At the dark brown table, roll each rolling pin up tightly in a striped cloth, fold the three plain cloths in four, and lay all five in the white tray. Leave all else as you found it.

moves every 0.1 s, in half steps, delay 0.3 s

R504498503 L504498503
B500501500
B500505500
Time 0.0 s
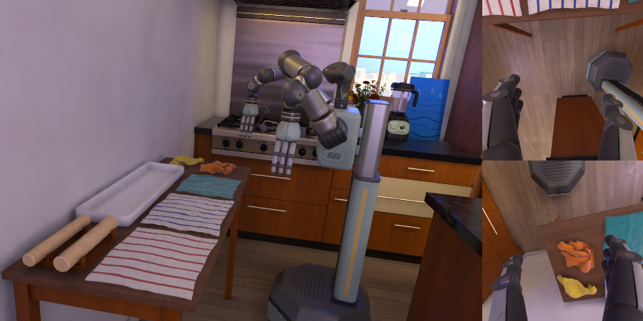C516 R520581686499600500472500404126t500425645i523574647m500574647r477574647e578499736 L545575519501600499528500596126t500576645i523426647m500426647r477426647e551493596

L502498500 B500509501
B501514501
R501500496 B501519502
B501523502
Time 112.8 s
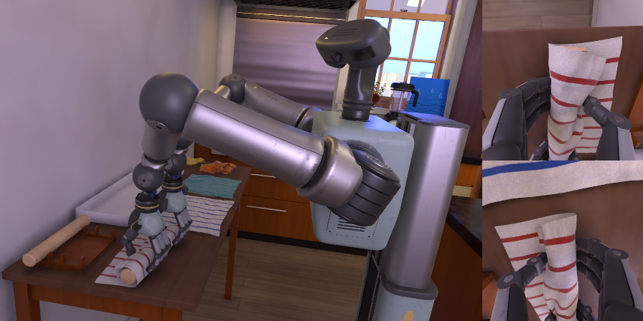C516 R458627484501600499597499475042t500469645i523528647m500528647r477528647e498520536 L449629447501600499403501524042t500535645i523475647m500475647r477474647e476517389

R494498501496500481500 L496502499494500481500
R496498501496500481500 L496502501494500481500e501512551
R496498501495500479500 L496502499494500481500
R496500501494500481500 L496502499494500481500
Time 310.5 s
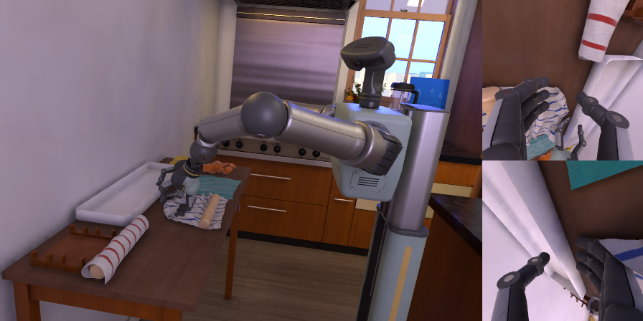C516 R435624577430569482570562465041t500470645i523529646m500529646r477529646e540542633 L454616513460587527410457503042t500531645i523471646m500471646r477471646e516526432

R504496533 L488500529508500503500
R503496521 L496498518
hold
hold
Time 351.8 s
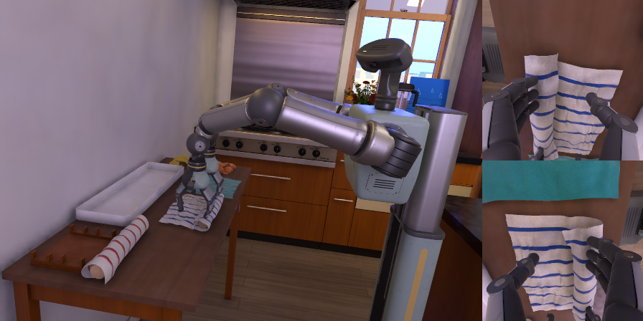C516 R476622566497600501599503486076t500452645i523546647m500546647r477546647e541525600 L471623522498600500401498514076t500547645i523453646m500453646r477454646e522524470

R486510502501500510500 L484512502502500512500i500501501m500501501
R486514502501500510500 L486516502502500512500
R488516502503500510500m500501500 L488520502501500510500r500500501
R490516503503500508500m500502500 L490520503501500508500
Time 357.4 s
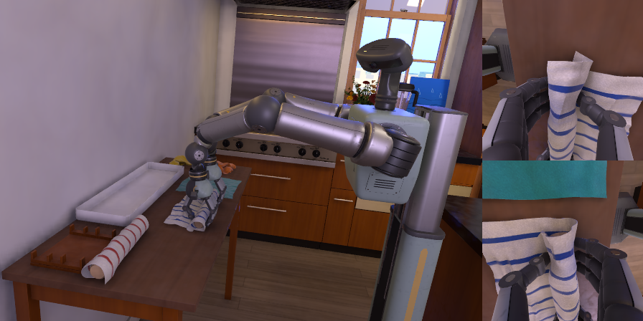C516 R483629565513599498598487486035t500473644i523525646m500526646r477526646e539531595 L478631521513599498402514514034t500527645i523475647m500476647r477476646e521530475

R502498500498500498500 L502500498501500496500
hold
hold
R504500499 L504500499
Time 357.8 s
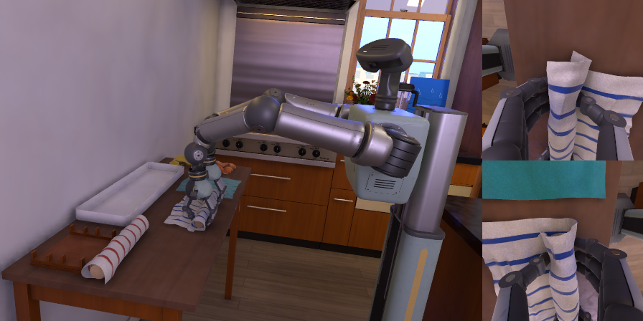C516 R483629565515599498598485486035t500473644i523525646m500525646r477526646e538531594 L478631521515599498402515514034t500527645i523475647m500476646r477476647e521530476

hold
hold
hold
hold
hold
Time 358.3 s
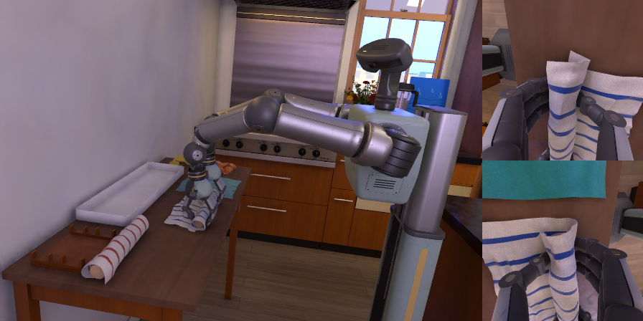C516 R483629565515599498598485486035t500473644i523525646m500525646r477526646e538531594 L478631521515599498402515514033t500527645i523475647m500476646r477476647e521530476

hold
hold
hold
Lm500505499
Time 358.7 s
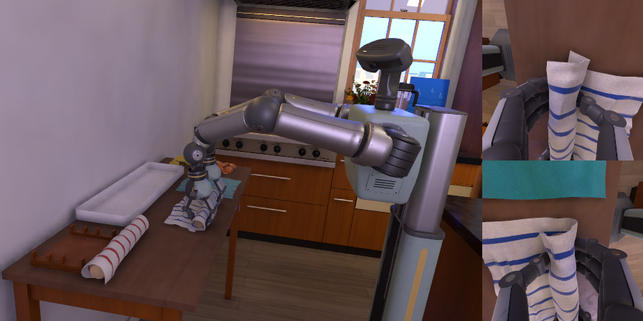C516 R483629565515599498598485486035t500473644i523525646m500525646r477526646e538531594 L478631521515599498402515514033t500527645i523476646m500476646r477476647e521530476

hold
hold
hold
hold
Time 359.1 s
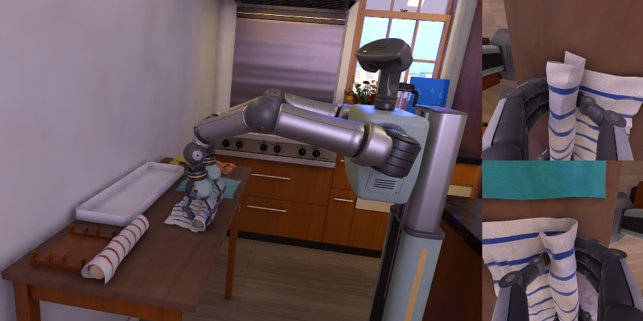C516 R483630565515599498598485486035t500473644i523525646m500525646r477526646e538531594 L478631521515599498402515514033t500527644i523476646m500476646r477477647e521530476

hold
hold
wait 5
Rt500506499i500497500m500496500r500496500 L502500500t500493499i500503500m500503500r500503499
Rt500500499i500502501m500502500r500502500 Lt500500499i500498500m500498500r500497500
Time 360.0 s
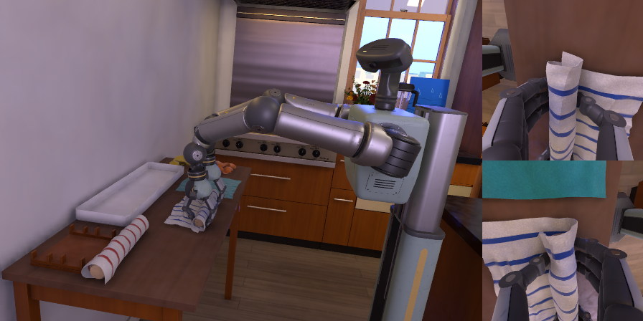C516 R483630565515599498598485486035t500473644i523525646m500525646r477526646e538531594 L478631521515599498402515514032t500526644i523476646m500476646r477477647e521530476

R502498500t500493500i500508500m500508500r500507500 L504498501t500508500i500491500m500491500r500491500
R502496500t500490500i500510500m500509500r500509500 Lt500511501i500489500m500489500r500489500
R504492501t500490501m500508500r500508500 L504494501500500502500t500512501i500490500
R504488501501500504500t500494501m500504500 L502488500499500504500t500511501i500495500
R504482501503500510500r500502500 L502480498501500510500t500506500
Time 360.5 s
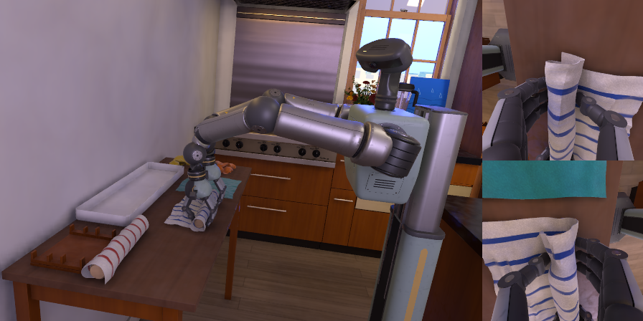C516 R483629565515599498598485486044t500469644i523531646m500531647r477531647e538531594 L478631521515599498402515514042t500530644i523470647m500470647r477470647e521530476

R506472501502500516500t500499500 L504472499502500516500t500501500
R508468501503500521500 L506466499503500523500
R506466499505502525500 L506464499504500527500t500498500
R504470499504500529500 L504468499504500529500
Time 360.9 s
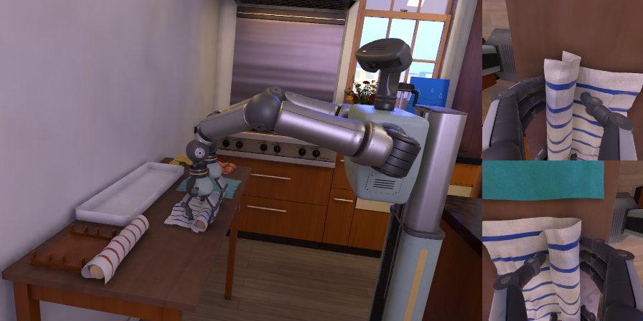C516 R483626565508600499599492486053t500464645i523535646m500535647r477535647e540527600 L478628521508600498401508514056t500539645i523465647m500465647r477465647e521526471

R504472499504500529500 L504472499504500529500
R504484499502500518500 L504482501504500517500
hold
hold
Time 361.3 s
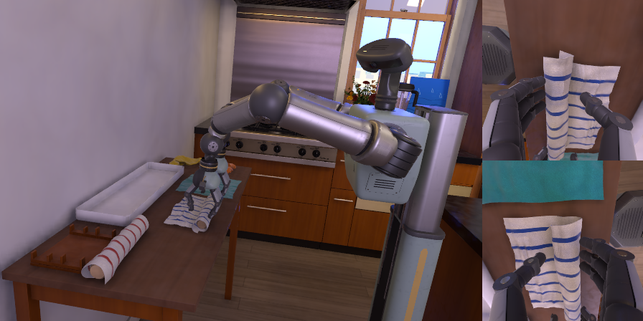C516 R484619565487599502598513486054t500463645i523535646m500535647r477535647e545521610 L479621521487599501402487514054t500537645i523465647m500465647r477465647e523520461

L500500500500500500500
R502496500500500502500t500502500i500499500m500498500r500498500 L502498500500500502500t500498500i500502500m500502500r500502500
R504488501500500512500t500505500i500495500m500495500r500495500e505488505 L504490501500500512500t500495500i500505500m500505500r500505500
R504482501503500521500t500509500i500492500m500491500r500491500e512484516 L504480503503500523500t500491500i500509500m500509500r500509500
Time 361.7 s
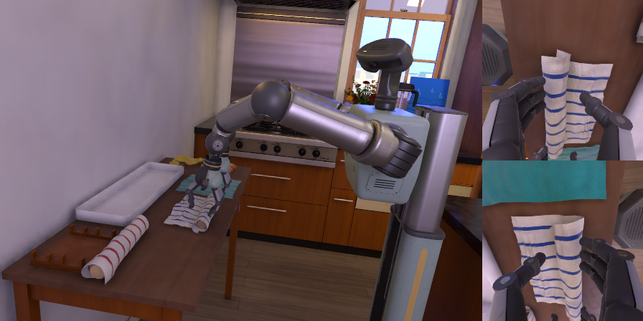C516 R483619565484599503598516486054t500463645i523535646m500535647r477535647e546521611 L478620521485599502402485514054t500537645i523465647m500465647r477465647e523519459

R504482501504500527500t500511500i500489500m500489500r500489500e512490518 L504480503504500527500t500489500i500511500m500511500r500511500
R502486498504500527500t500512500i500488500m500488500r500488500e510492517 L504484501504500527500t500488500i500512500m500512500r500512500e508484487
R502490498504500527500t500512500i500488500m500488500r500488500 L502488500504500527500t500488500i500512500m500512500r500512500e505488491
R502492500504500527500t500502500i500499500m500499500r500499500 L502492500504500529500t500498500i500501500m500501500r500501500
